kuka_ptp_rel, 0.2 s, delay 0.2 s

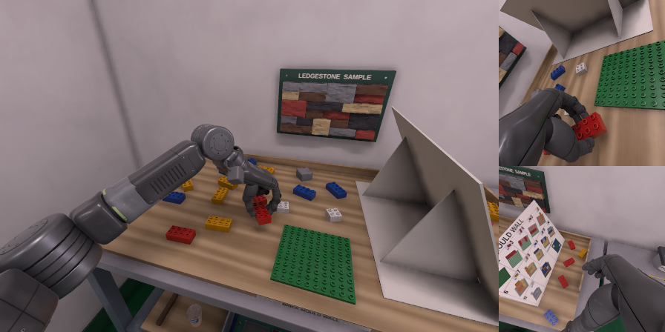R joints 2 127 28 33 128 -108 5, 360 -586 396, -2 46 -89, 91 -36 -21, 96, tips 15 -12 123, 21 106 124, 4 106 125, -13 107 122, -28 104 102. L joints 93 17 -65 70 87 -74 -18, 604 -9 68, 0 0 -100, -37 93 0, 28, tips 15 -24 124, 24 -67 126, 7 -68 125, -10 -40 65, -21 -39 58. Torso joints 180. Base. Camera 175 1 429, 88 4 -48, 4 -100 -1

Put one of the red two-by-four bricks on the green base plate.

L: PTP_REL {A1 1.31, A2 -2.40, A3 -3.18, A4 4.16, A5 -9.04, A6 -1.21, A7 20.00}
L: GRIP(12.1)
L: SET_index({index_x 0.0, index_y 1.8, index_z 0.1})
L: SET_ring({ring_x 0.0, ring_y 0.1, ring_z -1.3})
L: SET_little({little_x 0.4, little_y 0.0, little_z -1.3})
